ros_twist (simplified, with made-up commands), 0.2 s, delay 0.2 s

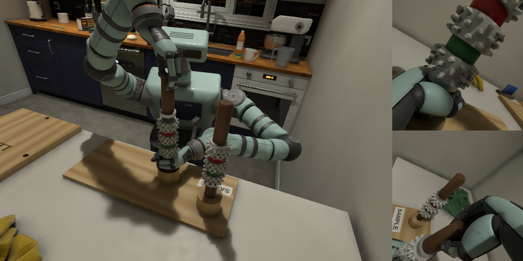R 576 16 1189, -3 4 -100, 77 64 0, 22, tips 14 22 104, 18 58 105, 4 57 104. L 567 -28 956, 0 -99 -16, -100 0 0, 0, tips 18 -51 90, 19 -32 64, 5 -27 63. Base. Camera 1020 103 1360, -84 -2 -54, -8 99 8

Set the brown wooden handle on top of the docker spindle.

right_twist: {linear: {x: 0.001, y: 0.003, z: -0.023}, angular: {x: 0.00, y: 0.00, z: 0.00}}
right_gripper: {position: 0.007}
right_thumb: {thumb_x: 0.000, thumb_y: 0.000, thumb_z: 0.000}
right_index: {index_x: 0.000, index_y: 0.000, index_z: 0.000}
right_middle: {middle_x: 0.000, middle_y: 0.000, middle_z: 0.000}
left_twist: {linear: {x: 0.000, y: 0.000, z: 0.000}, angular: {x: 0.00, y: 0.00, z: 0.00}}
left_gripper: {position: 0.000}
left_thumb: {thumb_x: 0.000, thumb_y: 0.000, thumb_z: 0.000}
left_index: {index_x: 0.000, index_y: 0.000, index_z: 0.000}
left_middle: {middle_x: 0.000, middle_y: 0.000, middle_z: 0.000}
cmd_vel: {linear: {x: 0.000, y: 0.000}, angular: {z: 0.00}}
